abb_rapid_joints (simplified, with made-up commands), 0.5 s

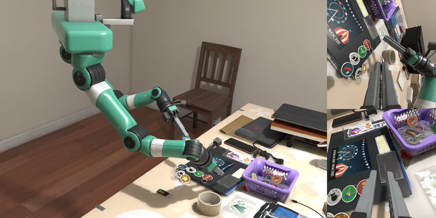R joints 52 43 62 -132 89 -51, 457 -490 82, 70 31 -65, 20 -95 -24, 19. L joints -41 40 75 -145 63 45, 389 -302 157, 21 -85 -48, -5 -50 87, 2. Torso joints 177. Base. Camera -249 -1538 831, 36 85 -37, 93 -37 6
T_ROB_R: MoveAbsJ [51.8,42.6,62.2,-132.3,89.0,-51.3], v10, fine, tool0;
T_ROB_R: g_MoveTo 18.9;
T_ROB_L: MoveAbsJ [-41.0,40.2,74.9,-145.5,63.4,44.6], v10, fine, tool0;
T_ROB_L: g_MoveTo 1.9;
Set_torso [176.8];
Set_base [0.0,0.0,0.0];

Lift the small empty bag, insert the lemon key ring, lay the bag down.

T_ROB_R: MoveAbsJ [49.9,48.2,51.4,-135.6,83.8,-70.4], v100, fine, tool0;
T_ROB_L: MoveAbsJ [-36.3,39.8,84.2,-145.3,73.3,23.8], v100, fine, tool0;
T_ROB_L: g_MoveTo 0.2;
Set_base [0.0,0.1,0.0];
